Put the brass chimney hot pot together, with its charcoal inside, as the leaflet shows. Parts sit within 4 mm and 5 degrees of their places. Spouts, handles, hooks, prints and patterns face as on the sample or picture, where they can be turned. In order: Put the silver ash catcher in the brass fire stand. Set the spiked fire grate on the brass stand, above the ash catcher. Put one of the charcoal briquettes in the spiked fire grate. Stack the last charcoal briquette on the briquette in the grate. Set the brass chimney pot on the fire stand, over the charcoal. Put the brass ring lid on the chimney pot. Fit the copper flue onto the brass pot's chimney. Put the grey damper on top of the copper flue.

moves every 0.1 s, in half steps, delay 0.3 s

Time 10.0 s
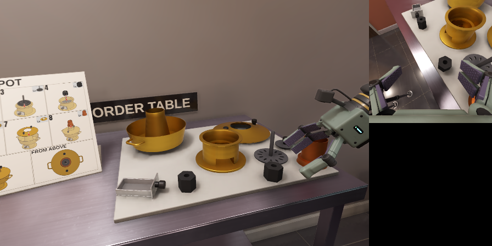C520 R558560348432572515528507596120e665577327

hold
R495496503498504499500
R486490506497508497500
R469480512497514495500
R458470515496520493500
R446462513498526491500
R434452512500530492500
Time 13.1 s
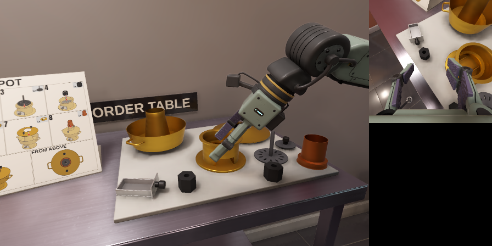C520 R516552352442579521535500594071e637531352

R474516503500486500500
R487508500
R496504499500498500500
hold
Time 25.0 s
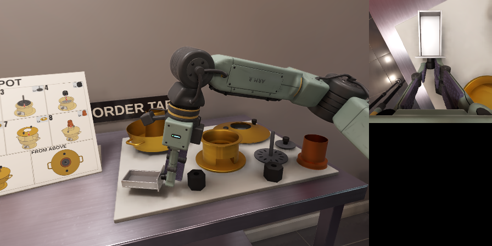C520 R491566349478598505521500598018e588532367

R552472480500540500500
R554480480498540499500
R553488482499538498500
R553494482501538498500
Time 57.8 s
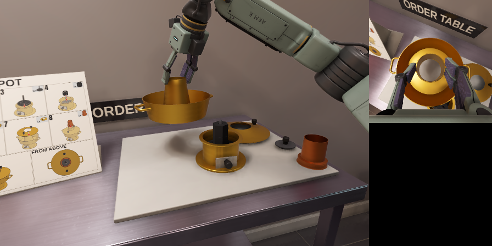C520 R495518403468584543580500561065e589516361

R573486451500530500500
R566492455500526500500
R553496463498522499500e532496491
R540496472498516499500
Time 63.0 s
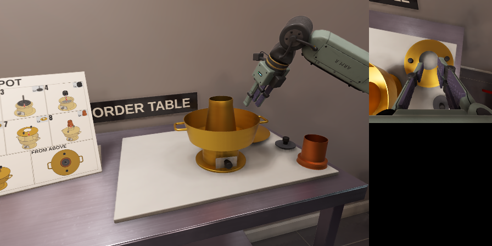C520 R559546425476582551590499543032e640544355

R524524526
R511510512
hold
R500500500
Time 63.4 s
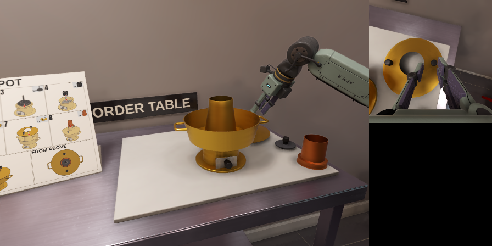C520 R568557435472582550587500548032e643553353

hold
hold
hold
R494510507495498496500
R490522514490498493500
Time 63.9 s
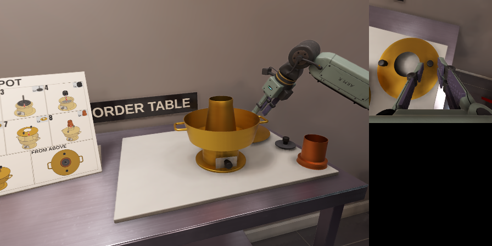C520 R570558437472581551587500548032e644554353

R486536521492500493500
R487542523495500496500
R490538520
R492528512500500500468
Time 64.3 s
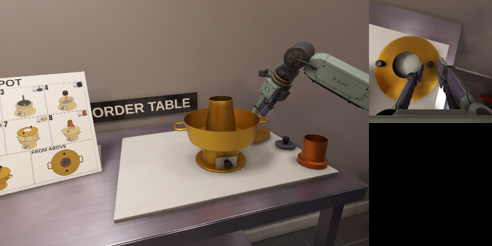C520 R568561439474584547587500549032e642553354

R496514507
R497506503
R499506502
hold
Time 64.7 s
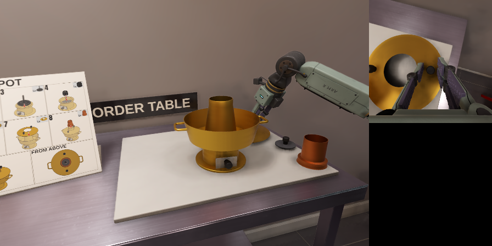C520 R566568442475585546587500549030e639555357

hold
R500488500
R500476500
R500464500
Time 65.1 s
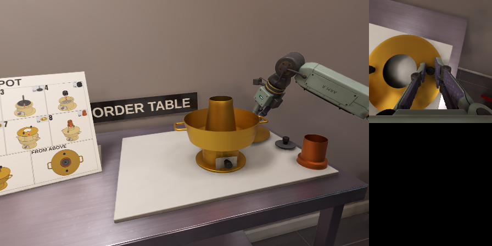C520 R566568443475585546587499549019e639556357

R501460498
R504446499499496504500
R510432501499492504500
R522414504499480504500e484462506
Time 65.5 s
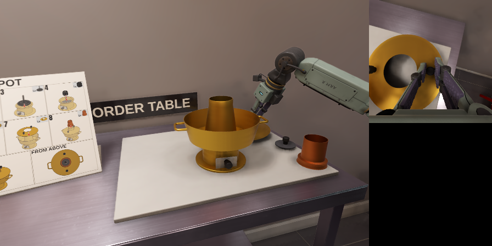C520 R566564443475585546587499549019e638553357

R529404507498470501500e477456506
R531398507497466503500
R523400500499466504500
R507406490499464504500
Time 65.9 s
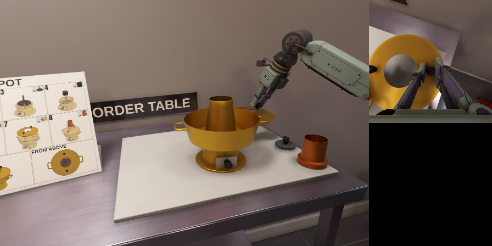C520 R569549443470585542581500558019e636547358

R490416478499464502500
R472422467499466502500
R456430458498468501500
R439438446498468501500
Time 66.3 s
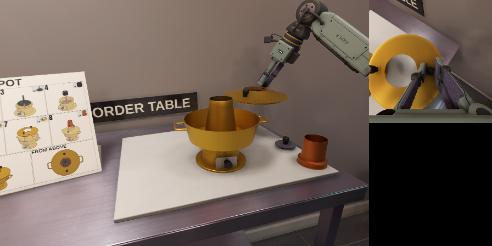C520 R572530443458585531563503577019e629535359

R426448441498468501500
R423462437498468501500
R420472439496466501500
R416488438496466501500
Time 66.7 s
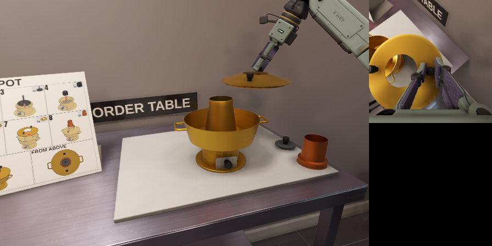C520 R562516433452585520543504590019e619525359

R412498438496464501500
R413512441496466501500
R413520441495466503500e467514513
R418526445496468501500e470514510
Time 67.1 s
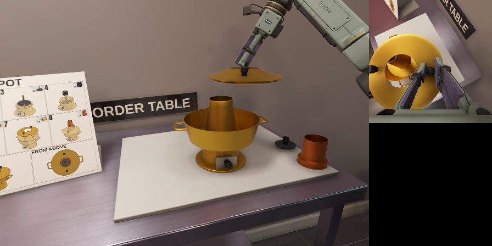C520 R545512420449586506520505598019e611522361

R427524451496470501500
R444518463498478501500
R462512474498484501500
R483504489
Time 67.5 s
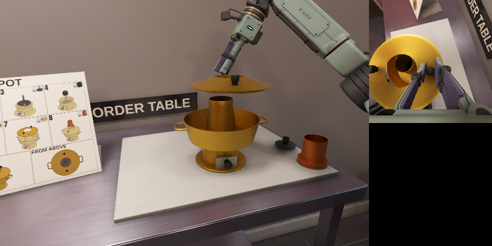C520 R528516408449586492496507600019e604525363

hold
R502498501498500499500
hold
hold
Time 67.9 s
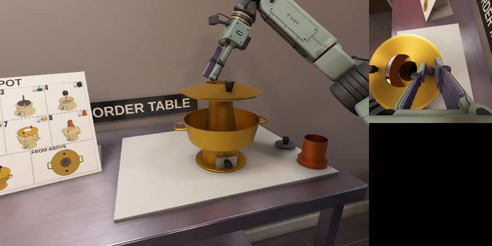C520 R520518404449585487486507599019e600526365

hold
R500514500499500498500
R499530498501498496500e514508502
R498546499502498494500e528512498
R501550498
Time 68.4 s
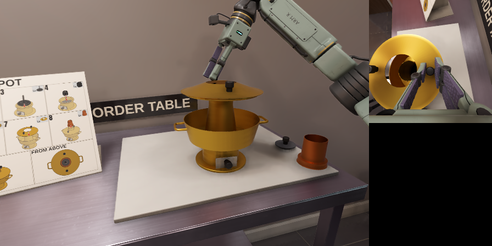C520 R521518404450585487486507599019e600526365

R501550498
R502544501
R502532501
R502524501
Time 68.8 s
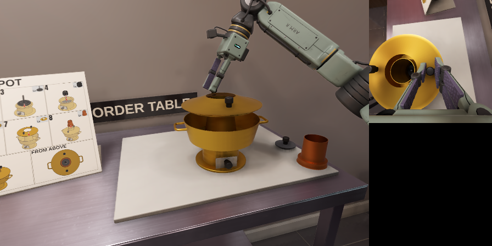C520 R520528403452587488486506599019e604529365

R501518498
R500514500
R500508500
hold
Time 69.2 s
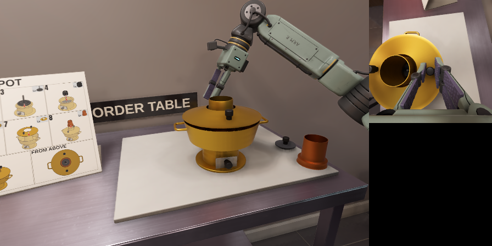C520 R520535404452587488486506599019e607535366

hold
R501502498501500498510
R501502498501500498505
hold
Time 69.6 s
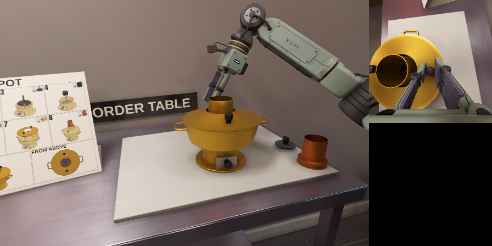C520 R520537404452587488486506599019e608536367

hold
hold
hold
R499500502500500500493
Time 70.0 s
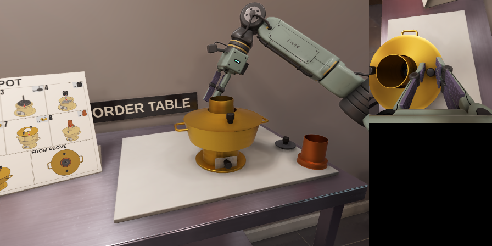C520 R520537403453587488486506599024e608536366

hold
hold
hold
hold
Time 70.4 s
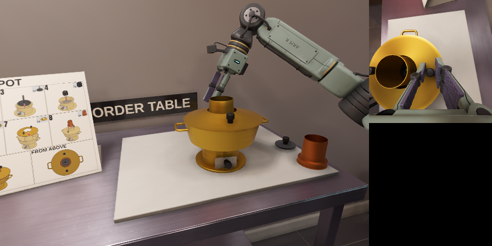C520 R520537404453587488486506599020e608536366

R498500499
R496500499
hold
R496500499
hold
R498500499500500500505
hold
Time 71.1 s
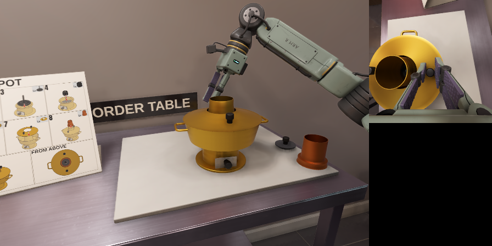C520 R520537404453587488486506599019e608536367

hold
hold
hold
hold
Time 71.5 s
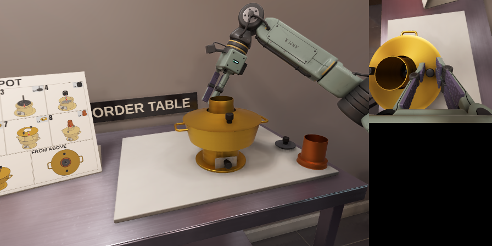C520 R519537404453587488486506599025e608536367

R510482503
R520466504
R531454501499508502500
R540458499501516502540
R549468496501526502540
R555482489501534502540
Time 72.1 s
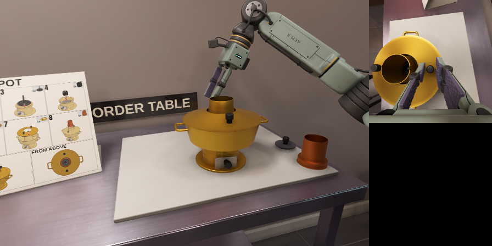C520 R522533404453587488486506599025e607534366

R556492485501538502540
R557496483501538502540
R553500482501538502533
R552504480501538502500
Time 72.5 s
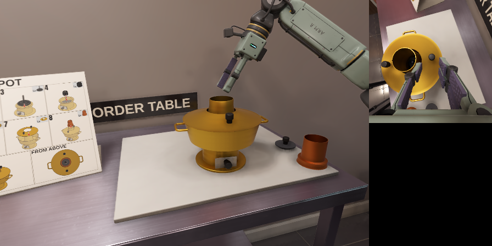C520 R532527402450586499506505600043e617531362

R550508477502536501500
R553510476502536501500
R552514474502538501500
R550518473501538502500
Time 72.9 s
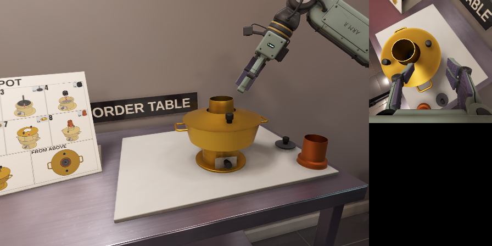C520 R543527399450585514533503594079e633532355

R546522470501536502500
R549526469502538501500
R546528464502538501500
R547532462502538501500
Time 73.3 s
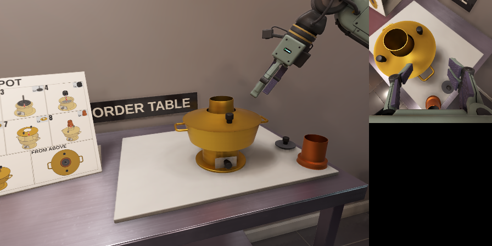C520 R554530393455584529557502582080e646533346

R544534463502536501500
R544536463502536501500
R547534462502538501500
R551534461502538501500
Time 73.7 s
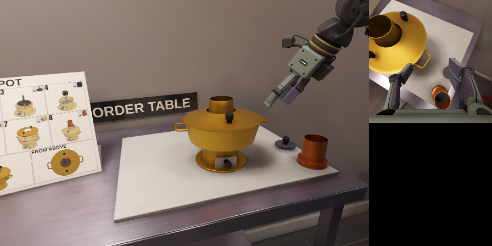C520 R564537386464583542577502563080e657533335

R553532461502538499500e530502446
R555534462502538499500e527502445
R553530463502536499500
R549524469500530500500
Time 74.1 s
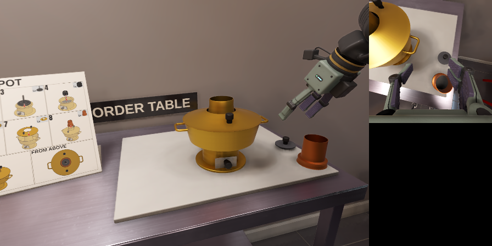C520 R574544378476582552592501540080e665533323

R536518477500522500500
R525514485500516500500
R512506493
R505502497
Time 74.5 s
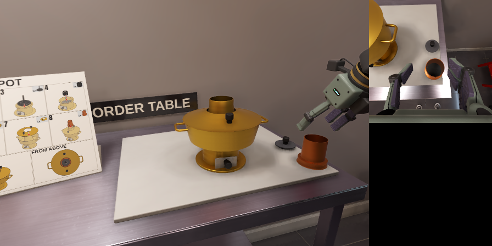C520 R584549371490581558599500517080e670534312

hold
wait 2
R499514504
R499530510499500498500
R497544516
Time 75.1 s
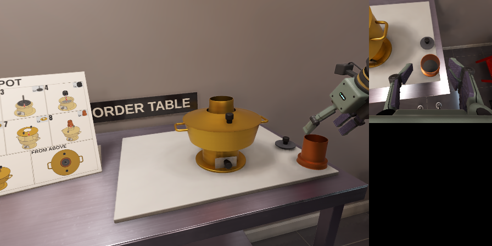C520 R587551369492581558599500512080e672534308

R497548518
R499546518
R500540515
R499532510
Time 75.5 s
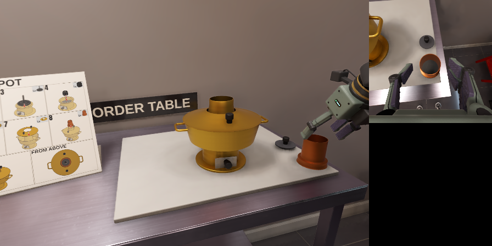C520 R586556371493581558599499512080e672536309

R498522508500500500460
R498512506500500500460
R501506502500500500460
R500502500500500500460
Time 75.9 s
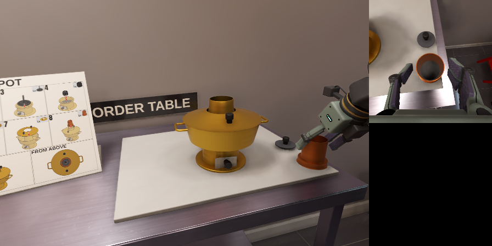C520 R586565374493581558599499512080e672539310

R500500500500500500460
R500500500500500500460
R500500500500500500490
R500500500500500500490
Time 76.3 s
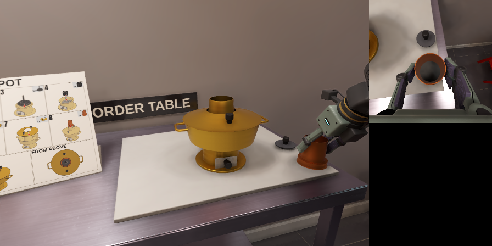C520 R586566375493581558599499512058e672540311

R500500500500500500490
hold
hold
hold
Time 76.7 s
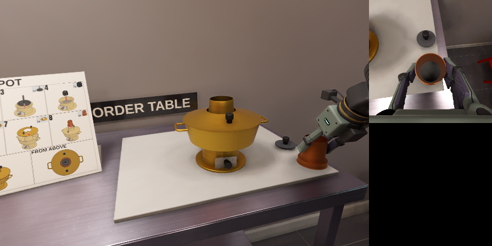C520 R586566375493581558599499512057e672540311

R498482499
R496462501
R484438499500498500500
R468424497500496500500
R457412496500494500500
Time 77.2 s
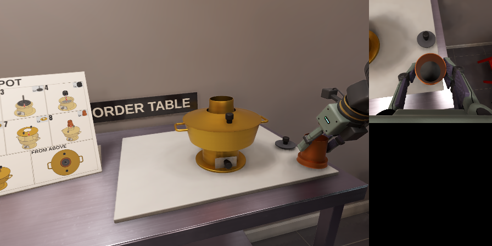C520 R586564375493581558599500512057e672540311

R451408496502494501500
R448410499502494501500
R443412502500494500500e448440541
R438416505e440456563
